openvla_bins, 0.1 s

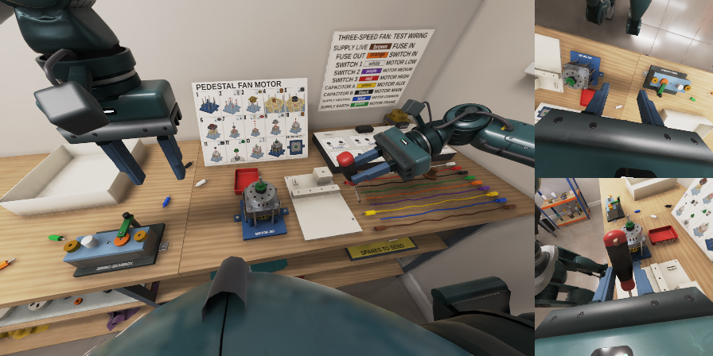R 196 -14 405, -86 42 30, -10 -71 70, 31. L -165 -8 270, 0 70 71, -98 13 -13, 50. Base. Head -10 45. Camera 472, 0 -71 -71

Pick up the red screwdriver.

112 128 116 126 112 140 1 146 122 126 128 127 127 115 128 128 128 128 128
